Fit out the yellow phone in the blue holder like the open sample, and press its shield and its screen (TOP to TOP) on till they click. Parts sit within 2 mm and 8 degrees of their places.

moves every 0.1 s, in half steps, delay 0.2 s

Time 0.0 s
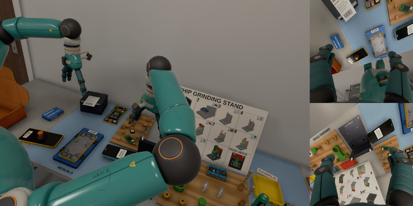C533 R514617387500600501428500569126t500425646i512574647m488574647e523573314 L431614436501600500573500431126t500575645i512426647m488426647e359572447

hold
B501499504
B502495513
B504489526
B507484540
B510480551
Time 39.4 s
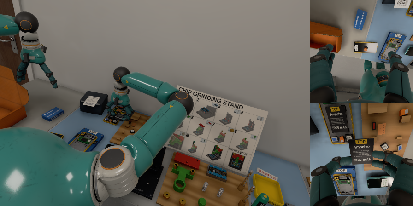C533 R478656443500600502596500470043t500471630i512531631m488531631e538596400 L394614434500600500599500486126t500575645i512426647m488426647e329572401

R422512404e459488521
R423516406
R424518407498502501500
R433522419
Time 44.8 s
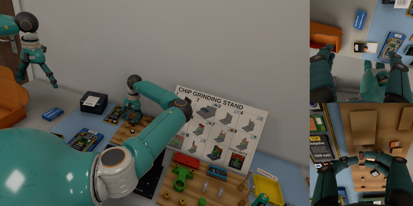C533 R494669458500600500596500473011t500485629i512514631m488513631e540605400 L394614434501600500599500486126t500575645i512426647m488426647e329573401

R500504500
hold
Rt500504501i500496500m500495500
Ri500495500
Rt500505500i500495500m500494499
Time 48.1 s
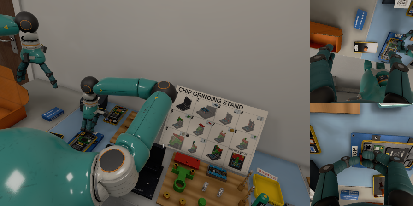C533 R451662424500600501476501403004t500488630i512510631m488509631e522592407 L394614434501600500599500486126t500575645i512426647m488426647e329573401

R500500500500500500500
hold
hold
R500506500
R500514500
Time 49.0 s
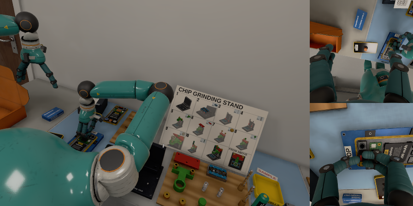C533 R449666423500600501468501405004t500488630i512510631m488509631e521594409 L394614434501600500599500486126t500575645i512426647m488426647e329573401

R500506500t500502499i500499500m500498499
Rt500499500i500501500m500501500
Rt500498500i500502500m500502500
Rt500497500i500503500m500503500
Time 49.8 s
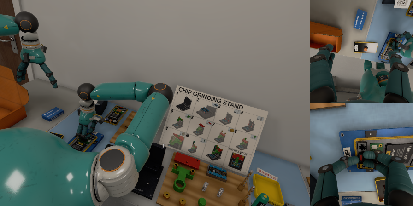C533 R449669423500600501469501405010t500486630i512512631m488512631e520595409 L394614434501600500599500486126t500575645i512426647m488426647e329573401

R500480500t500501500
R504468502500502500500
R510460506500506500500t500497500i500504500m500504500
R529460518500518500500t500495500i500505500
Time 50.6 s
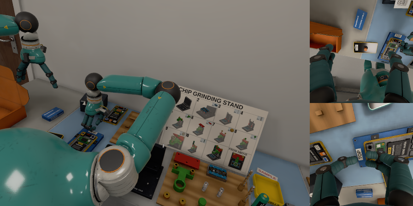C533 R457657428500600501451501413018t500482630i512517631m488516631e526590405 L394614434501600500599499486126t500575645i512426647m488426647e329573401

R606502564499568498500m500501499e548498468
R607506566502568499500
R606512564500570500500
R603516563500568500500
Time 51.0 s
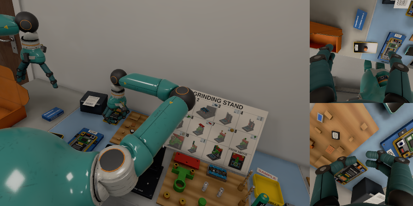C533 R480657441500600500414500448019t500481630i512517631m488517631e538590398 L394614434501600500599499486126t500575645i512426647m488426647e329572401

R603518563501566497500
R592524556501560497500
R577526546500550500500
R550524531500534500500
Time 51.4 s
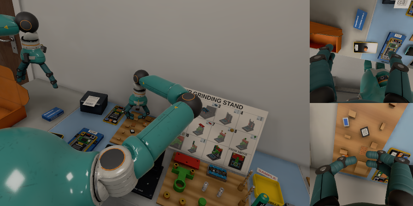C533 R504660455500600500400500498019t500481630i512517631m488517630e545593394 L394614434501600500599500486126t500575645i512426647m488426647e329572401

R530520520502520499500
R514512508502510499500
hold
hold
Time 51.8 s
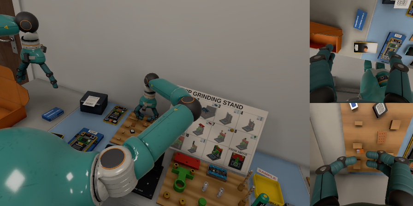C533 R514665461500600500402500521019t500481630i512517631m488517630e545597395 L394614434501600500599500486126t500575645i512426647m488426647e329572401

hold
R500510500501498497500
R501520497
R500524496500498500500
R500520500500498500500
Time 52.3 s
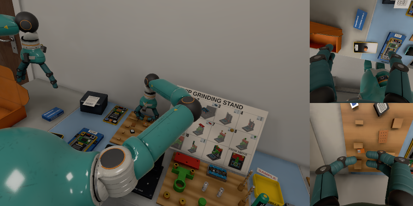C533 R514666461501600501402500521019t500481630i512517631m488517630e546597394 L394614434501600500599500486126t500575645i512426647m488426647e329572401

R500514500
R500510500
hold
hold
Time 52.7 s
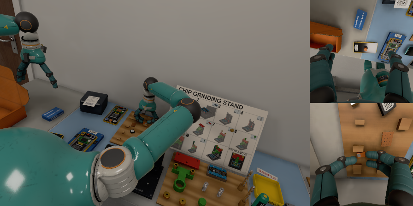C533 R514670461501600501402501520019t500481630i512517631m488517630e546599395 L394614434501600500599500486126t500575645i512426647m488426647e329572401

Rt500505500i500496500m500496500
Rt500506500i500495500m500495500
Ri500495500
Rt500504500i500495500m500495500
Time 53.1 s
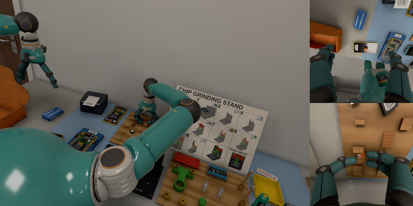C533 R514671461501600501402501520018t500482630i512517631m488517630e546599395 L394614434501600500599500486126t500575645i512426647m488426647e329572401

Rt500499499i500499499m500495500
Rm500495500
Rm500495500
Rm500495500
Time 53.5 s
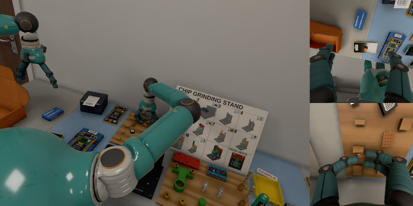C533 R514671461501600501402501520010t500485631i512514632m488511631e546599395 L394614434501600500599500486126t500575645i512426647m488426647e329572401

Rt500502500i500499500m500500499
Rt500504499i500497499m500499499
Rt500506497i500495498m500499498
Rt500506497m500497499
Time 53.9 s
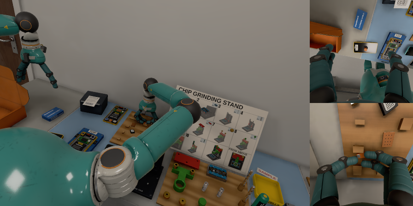C533 R514671461501600501402501520009t500484629i512514630m488506630e546599395 L394614434501600500599500486126t500575645i512426647m488426647e329572401

Ri500494498
Ri500493497
hold
hold
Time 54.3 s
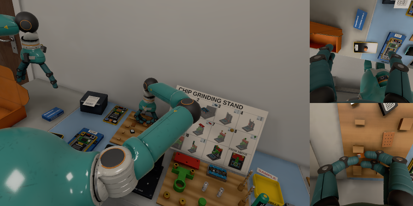C533 R514671461501600501402501520007t500486630i512514631m488505629e546599395 L394614434501600500599500486126t500575645i512426647m488426647e329572401

R500492500e496486500
R500480500e500486496
R496466498500494500500e500484496
R491458492500484500500e502480492
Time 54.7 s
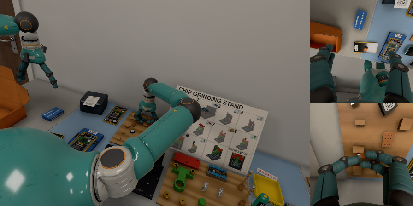C533 R514670461501600501402501520006t500486630i512515631m488504629e545598395 L394614434501600500599500486126t500575645i512426647m488426647e329573401

R480460481500466500500
R470464471500446500500
R458472459500426500500
R450480448500410500500
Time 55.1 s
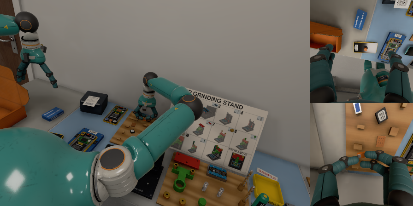C533 R512662459501600501400501506006t500486630i512515631m488504629e546594393 L394614434501600500599500486126t500575645i512426647m488426647e329572401

R446486446498404501500
R444490447498402501500e501490495
R444494447498402501500
R443494445498400501500
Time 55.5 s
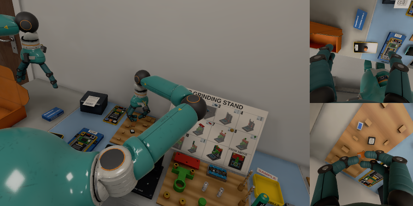C533 R501657448500600502417501444006t500486630i512515631m488504629e548593391 L394614434501600500599500486126t500575645i512426647m488426647e329572401

R445496444498400501500
R443496445500398500500
R444498447500400500500e485498513
R444498447498402501500e483496514
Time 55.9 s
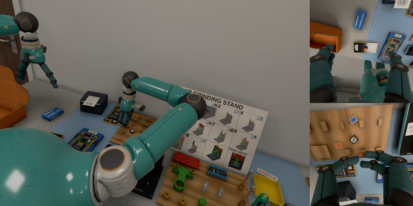C533 R488656436500600501478501402006t500486630i512515631m488504629e547592391 L394614434501600500599499486126t500575645i512426647m488426647e329572401

R443500445498400501500e476496518
R446502446500400500500
R444502447500400500500
R444506447498400501500
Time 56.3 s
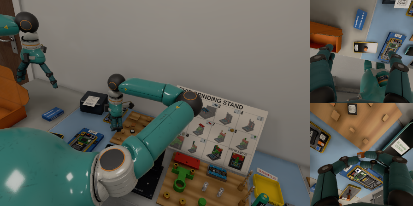C533 R476656424500600500552500415006t500486630i512515631m488504629e544591394 L394614434500600500599500486126t500575645i512426647m488426647e329573401

R444508447498400501500e461506529
R446508446500402500500e457504529
R445510444500402500500e452510532
R444512447500402500500e445514533
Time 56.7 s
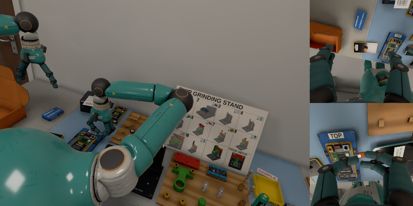C533 R463657412500600500597500475006t500486630i512515631m488504629e536593400 L394614434501600500599500486126t500575645i512426647m488426647e329572401

R444514447498400501500e444512532
R446516446498402501500e436514530
R449518451501410502500e437518527
R456520459501422502500e441520522
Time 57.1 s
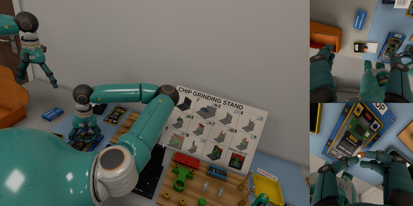C533 R451659400500600500587500549006t500486630i512515631m488504629e524595407 L394614434500600500599500486126t500575645i512426647m488426647e329572401

R469518469498442501500e458516515
R480514481498464501500
R491508492500484500500
R498502497500496500500
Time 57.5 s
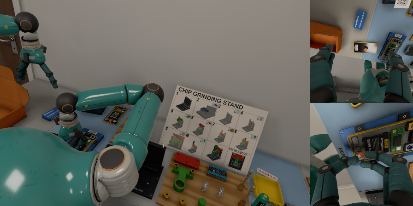C533 R441663391500600500545500589006t500486630i512515631m488504629e512599412 L394614434500600500599500486126t500575645i512426647m488426647e329572401

hold
hold
R498508501500508500500t500505498i500492496
R497516499500514500500
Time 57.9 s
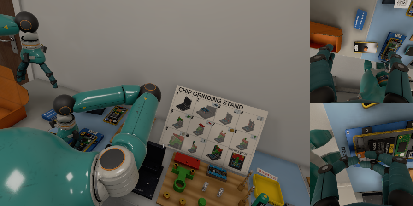C533 R440664390500600500538500592006t500486630i512515631m488504629e510599413 L394614434501600500599500486126t500575645i512426647m488426647e329572401

R498518497500510500500
R499514498
R500512500
R500508500t500503498i500494497
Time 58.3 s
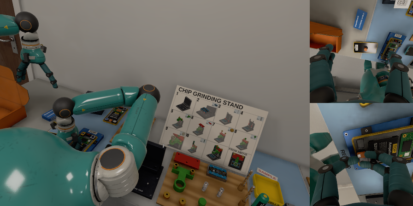C533 R439667389500600500544500590006t500486630i512515631m488504629e509601413 L394614434501600500599500486126t500575645i512426647m488426647e329572401

R500504500t500501499i500498499
Rt500499500i500501500m500501500
Rt500498500i500502500m500502500
Rt500496500i500504500m500504500
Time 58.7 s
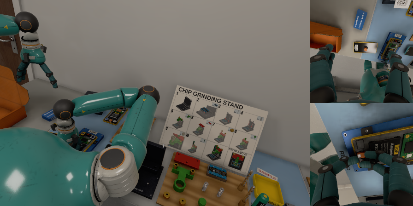C533 R439669389500600500544500590006t500486630i512515631m488504629e509602413 L394614434501600500599500486126t500575645i512426647m488426647e329572401

Rt500496500i500504500m500511501
Ri500501499
Rt500499499m500508501
Rm500504501
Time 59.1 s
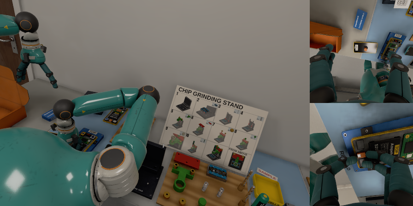C533 R439669389500600500544500590015t500482630i512518631m488510629e509602413 L394614434501600500599500486126t500575645i512426647m488426647e329572401

Ri500499500m500502501
hold
Rt500501500
Rm500501500
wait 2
R500490500
R500478500
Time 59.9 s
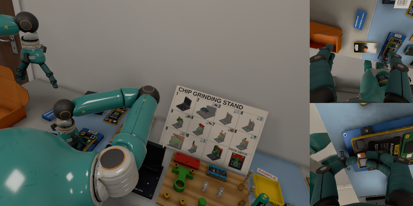C533 R439669389500600500544500590017t500483629i512517631m488516630e509602413 L394614434501600500599500486126t500575645i512426647m488426647e329572401

R505466504500502500500
R515458510500506500500
R537458525500516500500t500502499i500498499m500498499
R562464540500526500500t500500501i500499500m500500501
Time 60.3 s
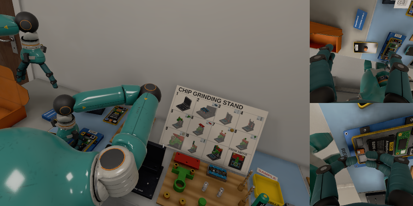C533 R440663390500600500546500589017t500483629i512517631m488517630e510599413 L394614434501600500599499486126t500575645i512426647m488426647e329572401

R587476556500536500500t500502499i500498499m500499499e601488456
R603486568500542500500t500503499i500497499m500497499e614492442
R611494573500546500500t500499500i500500501m500499500e611498432
R612500574499546498500t500501500i500499500m500499500
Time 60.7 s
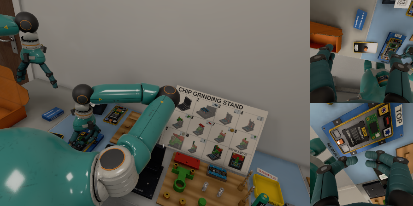C533 R456656400500600501564500577015t500484629i512515630m488516630e527595406 L394614434501600500599499486126t500575645i512426647m488426647e329572401

R611506573499546498500t500499501i500501501m500501501
R608512572502546499500
R610518571502544499500
R608522572501544497500
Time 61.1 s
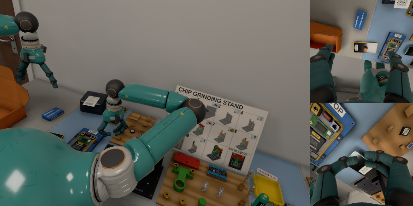C533 R481657416499600500587501549013t500484629i512515631m488515630e549597391 L394614434501600500599499486126t500575645i512426647m488426647e329573401

R598526566501540497500e524506470
R585528555502534499500
R559526538502526499500
R536522523500516500500
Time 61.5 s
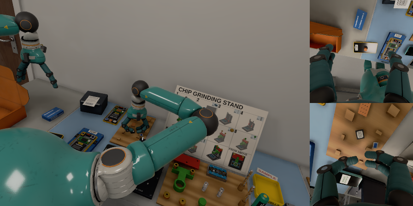C533 R504662431500600500598500519014t500484629i512515631m488515631e558599382 L394614434501600500599499486126t500575645i512426647m488426647e329573401

R516512512
hold
R498500501502500499500
hold
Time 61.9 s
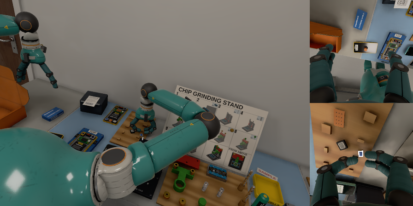C533 R511666435500600500600500509014t500484629i512515631m488515631e560601380 L394614434501600500599500486126t500575645i512426647m488426647e329573401

R499500498
R499510498
R498520501499500498500
R498522501
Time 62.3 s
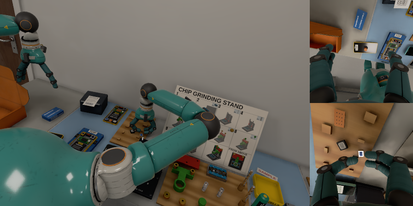C533 R511666435500600501600500509014t500484629i512515631m488515631e560601380 L394614434501600500599500486126t500575645i512426647m488426647e329572401

R498518501
R500514500
R500510500
hold
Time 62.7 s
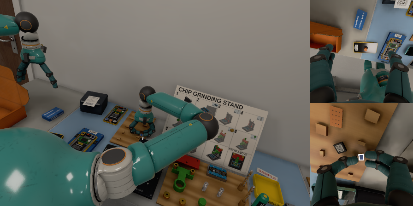C533 R511670436501600500600499509014t500484629i512515631m488515631e559603381 L394614434501600500599500486126t500575645i512426647m488426647e329572401

hold
Rt500504500i500496500m500496500
Rt500505500i500495500m500495500
Ri500495500m500495500
Rt500504500i500495500m500495500
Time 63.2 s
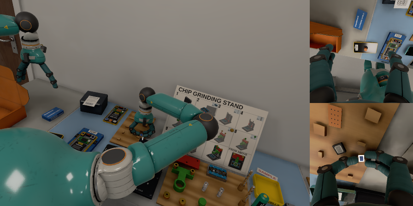C533 R511671436501600500600499509011t500486629i512514631m488514631e559604381 L394614434501600500599500486126t500575645i512426647m488426647e329572401

Rt500500499i500499499m500499499
Rt500502498i500497498m500498498
Rt500504496i500496496m500496497
hold
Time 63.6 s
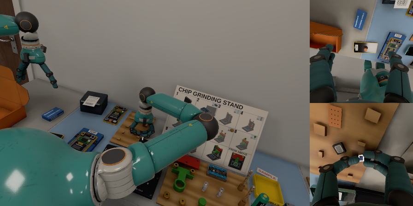C533 R511671436501600500600499509007t500487630i512511632m488511631e559603381 L394614434501600500599500486126t500575645i512426647m488426647e329572401

Rt500506497i500495498m500496498
hold
hold
R500492500
